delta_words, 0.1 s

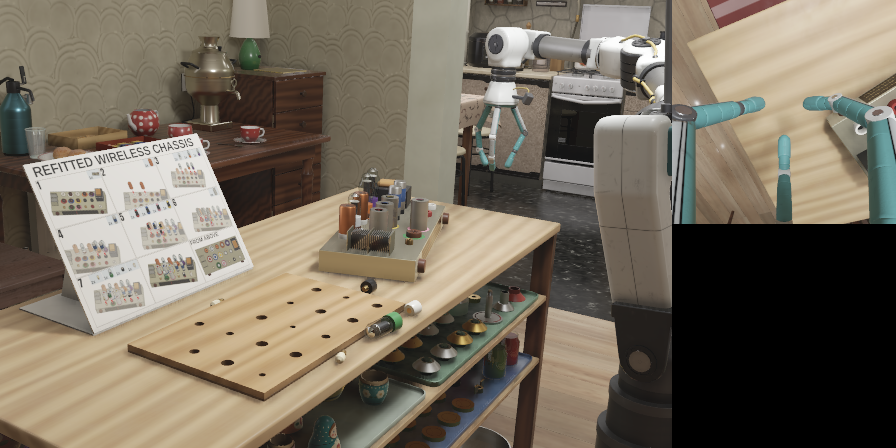R 408 386 1929, 0 100 0, -99 0 -14, 48, tips 0 -31 200, 26 16 200, -26 15 199. Base. Camera 548, 1 28 96, 100 -3 0

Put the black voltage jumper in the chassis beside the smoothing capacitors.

R left 5 up 41 near 7 ccw 3 open 1t500500500i500500500m500499500 B500500500
